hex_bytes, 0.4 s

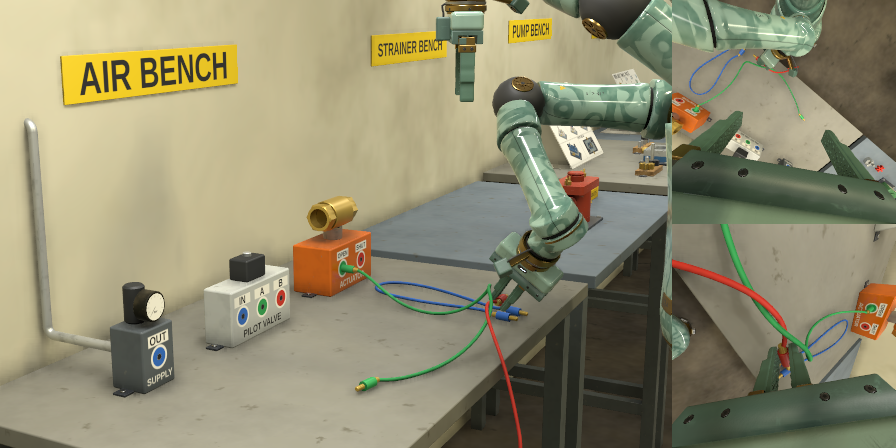R 283 502 1653, -33 76 56, -71 -59 38, 14. L 199 130 1547, 0 100 0, -6 0 -100, 110. Base. Camera 1434, 0 22 98, 100 1 0

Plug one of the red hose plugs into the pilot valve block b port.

640A8596A84B9BF4DAFFF800800800800800800000800800800
